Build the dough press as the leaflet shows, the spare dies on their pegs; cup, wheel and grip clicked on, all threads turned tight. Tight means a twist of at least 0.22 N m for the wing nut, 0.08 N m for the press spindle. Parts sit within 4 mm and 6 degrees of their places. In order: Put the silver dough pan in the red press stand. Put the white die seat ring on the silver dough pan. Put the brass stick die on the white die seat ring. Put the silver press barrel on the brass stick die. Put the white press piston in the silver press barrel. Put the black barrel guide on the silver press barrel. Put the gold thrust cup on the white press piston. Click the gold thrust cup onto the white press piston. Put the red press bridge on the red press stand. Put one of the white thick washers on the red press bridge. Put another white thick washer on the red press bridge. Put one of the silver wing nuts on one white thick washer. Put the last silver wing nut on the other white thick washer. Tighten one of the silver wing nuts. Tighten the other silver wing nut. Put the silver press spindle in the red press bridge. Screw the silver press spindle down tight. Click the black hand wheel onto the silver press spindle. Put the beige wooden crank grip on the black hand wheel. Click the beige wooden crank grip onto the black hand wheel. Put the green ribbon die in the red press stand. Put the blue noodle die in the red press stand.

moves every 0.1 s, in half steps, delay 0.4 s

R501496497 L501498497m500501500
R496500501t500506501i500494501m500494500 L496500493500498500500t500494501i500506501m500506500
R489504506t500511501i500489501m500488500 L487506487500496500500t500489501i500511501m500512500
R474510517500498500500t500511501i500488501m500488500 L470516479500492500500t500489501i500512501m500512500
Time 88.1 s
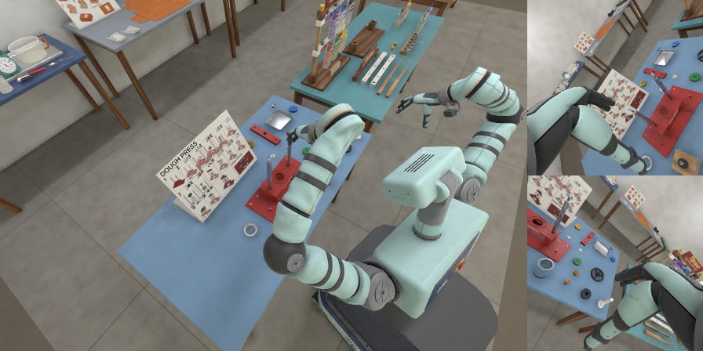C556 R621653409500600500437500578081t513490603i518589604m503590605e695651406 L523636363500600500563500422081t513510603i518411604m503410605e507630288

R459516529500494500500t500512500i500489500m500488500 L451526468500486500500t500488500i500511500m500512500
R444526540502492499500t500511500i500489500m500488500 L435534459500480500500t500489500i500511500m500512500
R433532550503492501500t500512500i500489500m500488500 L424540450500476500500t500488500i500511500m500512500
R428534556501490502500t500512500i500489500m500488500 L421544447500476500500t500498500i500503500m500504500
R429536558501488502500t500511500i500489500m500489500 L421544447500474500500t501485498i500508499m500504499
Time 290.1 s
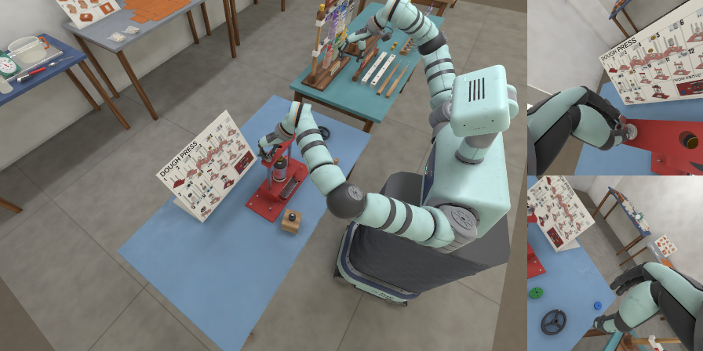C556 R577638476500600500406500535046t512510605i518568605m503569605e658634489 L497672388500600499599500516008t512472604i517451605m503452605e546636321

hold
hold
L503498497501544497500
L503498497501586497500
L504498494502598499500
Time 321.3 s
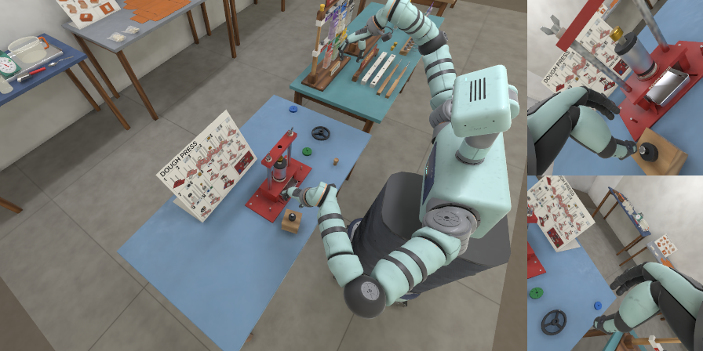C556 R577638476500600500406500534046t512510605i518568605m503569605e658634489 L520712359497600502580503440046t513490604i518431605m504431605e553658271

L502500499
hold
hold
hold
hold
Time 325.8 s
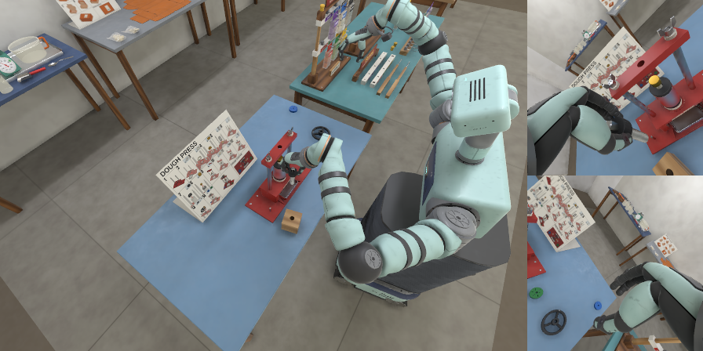C556 R577638476500600500406500535046t512510605i518568605m503569605e658634489 L518671372501600500589499455023t513479604i517445605m503443605e548640288

L473490577501484502500
L476504561501488502500
L483510537501492502500
L491510518501494502500
L495512504
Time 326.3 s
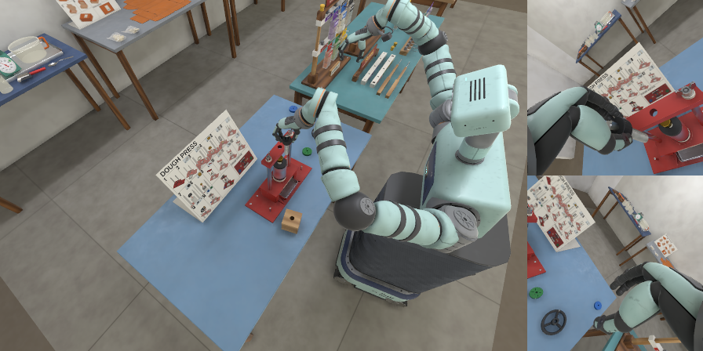C556 R577638476500600500406500535046t512510605i518568605m503569605e658634489 L512655394501600500595499470023t513479604i517445605m503443605e548630315

L499512498
L501508496
L501502497
hold
hold
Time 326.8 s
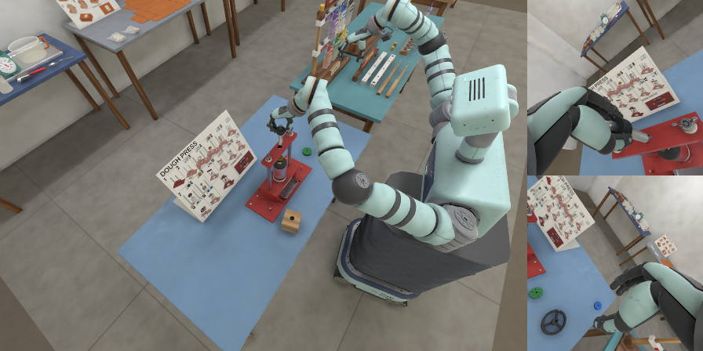C556 R577638476500600500406500535046t512510605i518568605m503569605e658634489 L508658404501600499597499478023t513479604i517445605m503443605e549631328

hold
hold
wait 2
L502498493
Lt500481495
hold
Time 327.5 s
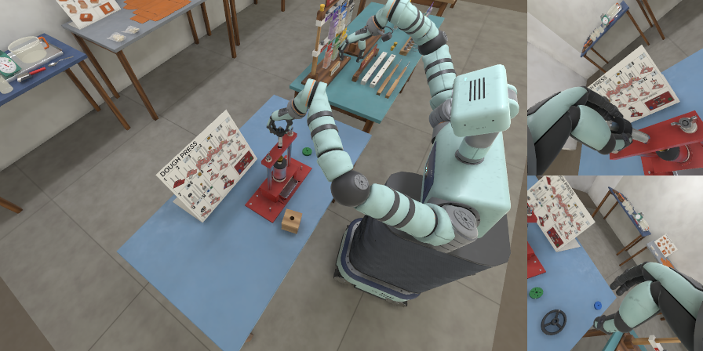C556 R577638476500600500406500535046t512510605i518568605m503569605e658634489 L508659404500600500597500477023t513479604i517445605m503443605e549632328

hold
L501500497501500502500
L501502497501500504500
L501504497501500504500
L503504497
L503502495
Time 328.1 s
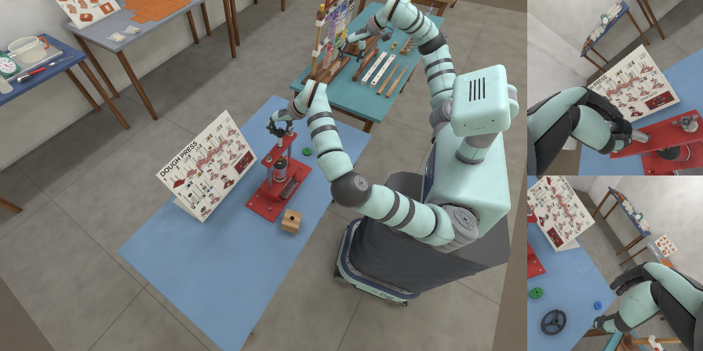C556 R577638476500600500406500534046t512510605i518568605m503569605e658634489 L508659404500600500597500477023t512480604i517445605m503443605e549632327

L501500496
L501500496
L503500495
L503500495
Lt503481494m501508497
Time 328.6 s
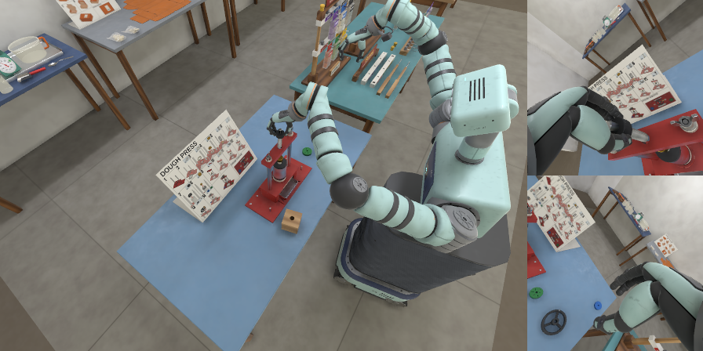C556 R577638476500600500406500535046t512510605i518568605m503569605e658634489 L508661404498600500597502477023t512479604i518445605m503443605e548633326

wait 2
L503500497500542500500
L503500497497586499500
L503500495498600501500
L503500497500592500500
L503500497500558500500
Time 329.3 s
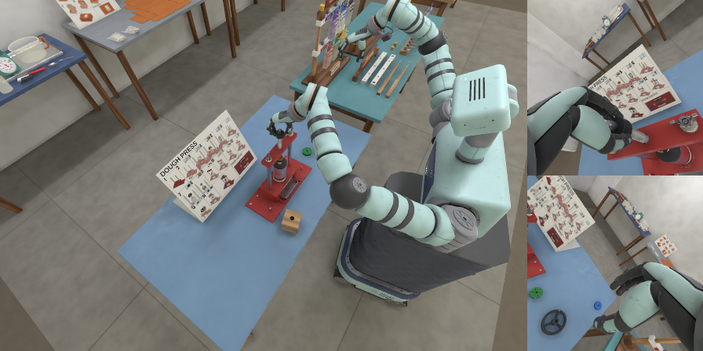C556 R577638476500600500406500534046t512510605i518568605m503569605e658634489 L508662404498600500596502473022t512479604i518445605m504443605e548633326

hold
hold
L501498497
Lt501485496i500510497m500506498
L501498497503500501500t500495499i500503499m500502499
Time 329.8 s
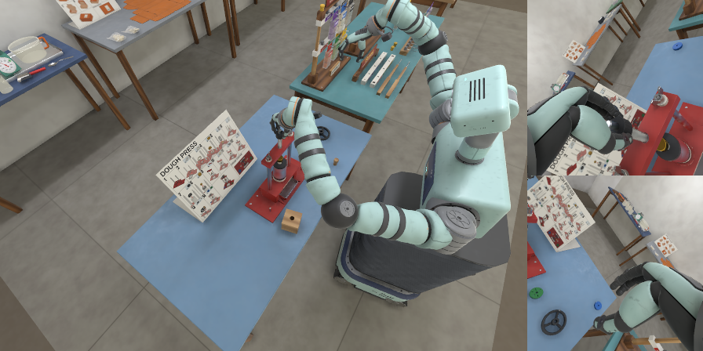C556 R577638476500600500406500535046t512510605i518568605m503569605e658634489 L508662404498600500555501416023t513479604i518445605m504443605e544644319

L501498497503498501500t500501500i500499500m500499500
L499496498506494504500t500501500m500498500
L497492499510490509500t500501500i500498500m500498500
L496492499512486511500t500501500i500497500m500497500
L496492499511486509500t500503500i500493500m500494500
L496490501512486511500t500508499i500488500m500489500
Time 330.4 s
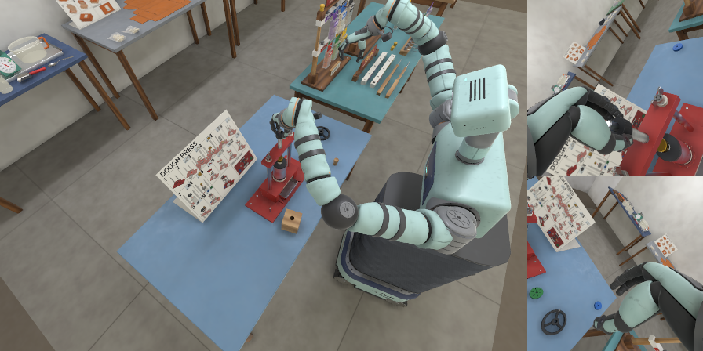C556 R577638476500600500406500535046t512510605i518568605m503569605e658634489 L508662404497600501556503417026t513481604i518444605m504442605e543645318

L496490501513484513500t499514499i500484500m500485500
L496490501515482512500t499519498i500482500m500483500
L496490499515484512500t499520498i500482499m500482500
L496490499513484513500t500513499i500485499m500485500
L496490501515484514500
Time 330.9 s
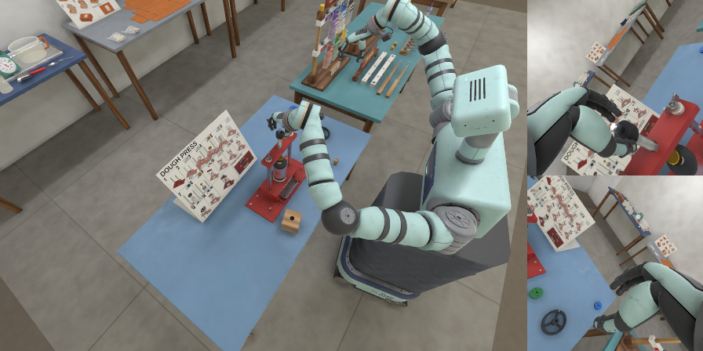C556 R577638476500600500406500534046t512510605i518568605m503569605e658634489 L506660405486598511565517426044t513491604i518434605m504434605e543645314

L496490501515484514500t500501500
L496492499512484511500
L489494499506490506500t500499500
L478496499
L471500495
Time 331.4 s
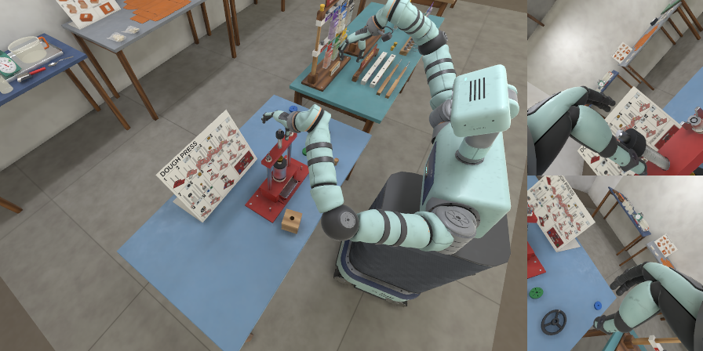C556 R577638476500600500406500535046t512510605i518568605m503569605e658634489 L504658406472594522573535441081t513512603i518411604m503411605e543646312

L466502494
L470502510t500495502
L477502527t502495502
L497502535t504494502
L517500537t506495502
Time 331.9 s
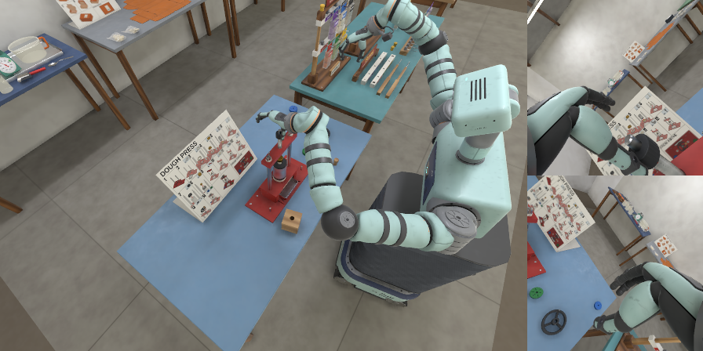C556 R578637476500600500406500534046t512510605i518568605m503569605e658634489 L499657406467592523575540447081t512515602i518411604m503411605e543647312

L534498524t507499501
L542498507t507503500
L539500485t504505499
L526502466t501505498
L505502460t498505498e499496466
